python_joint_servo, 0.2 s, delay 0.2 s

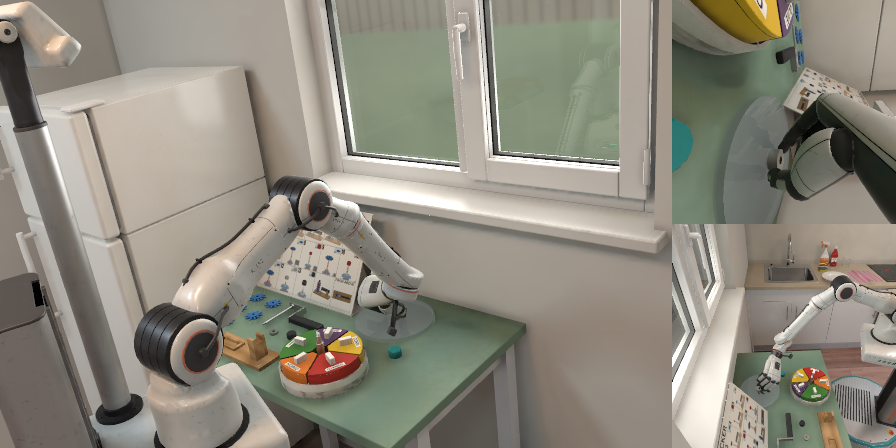R joints -22 62 81 -74 -52 5, 692 438 34, 57 38 -72, -51 86 5, 15, tips 21 39 176, 22 89 178, 9 63 99, -14 57 89, -30 56 80. Torso joints 574. Base. Camera -69 -1045 957, 37 86 -36, 88 -44 -15
arm.servo_j([-0.389, 1.081, 1.411, -1.287, -0.909, 0.080])
arm.gripper.move(0.015)
arm.move_thumb(0.021, 0.039, 0.176)
arm.move_index(0.022, 0.089, 0.178)
arm.move_middle(0.009, 0.063, 0.099)
arm.move_ring(-0.014, 0.057, 0.089)
arm.move_little(-0.030, 0.056, 0.080)
torso.move(0.574)
base.move(0.000, 0.000, 0.000)

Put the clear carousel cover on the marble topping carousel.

arm.servo_j([-0.388, 1.072, 1.416, -1.290, -0.909, 0.085])
arm.gripper.move(0.001)
arm.move_thumb(0.023, 0.056, 0.172)
arm.move_index(0.024, 0.072, 0.173)
arm.move_middle(0.009, 0.063, 0.093)
arm.move_ring(-0.015, 0.058, 0.082)
arm.move_little(-0.030, 0.057, 0.075)
